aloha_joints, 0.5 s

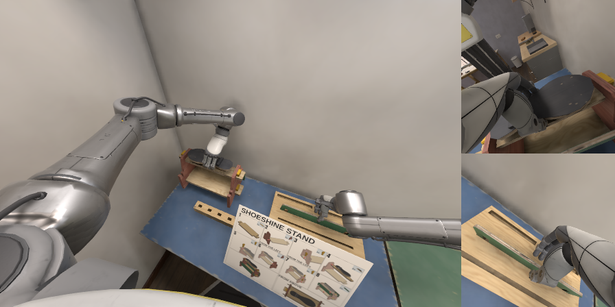R joints 58 68 -109 114 24 -48 107, 516 -324 92, -25 5 -97, 95 -20 -26, 30, tips 15 27 134, 25 74 135, 7 73 136, -11 74 131. L joints 77 38 -84 79 109 -106 -128, 605 212 249, 2 16 -99, 99 -15 -1, 37, tips 14 -24 133, 26 -80 135, 7 -74 134, -11 -75 132. Torso joints 924. Base. Camera 139 15 805, 69 14 -71, 20 -98 0
[1.343, 0.659, -1.460, 1.387, 1.904, -1.853, -2.241, 0.36, 0.014, -0.024, 0.133, 0.026, -0.080, 0.135, 0.007, -0.074, 0.134, -0.011, -0.075, 0.132, 1.014, 1.178, -1.895, 1.988, 0.422, -0.845, 1.874, 0.29, 0.015, 0.027, 0.134, 0.025, 0.074, 0.135, 0.007, 0.073, 0.136, -0.011, 0.074, 0.131, 0.924, 0.000, 0.000, 0.000]

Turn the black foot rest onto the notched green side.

[1.332, 0.617, -1.543, 1.345, 1.877, -1.781, -2.303, 0.21, 0.010, -0.051, 0.125, 0.024, -0.062, 0.131, 0.007, -0.070, 0.132, -0.012, -0.072, 0.131, 1.013, 1.181, -1.895, 1.992, 0.420, -0.846, 1.875, 0.29, 0.015, 0.027, 0.134, 0.025, 0.074, 0.135, 0.007, 0.073, 0.136, -0.011, 0.074, 0.131, 0.923, 0.000, 0.000, 0.000]
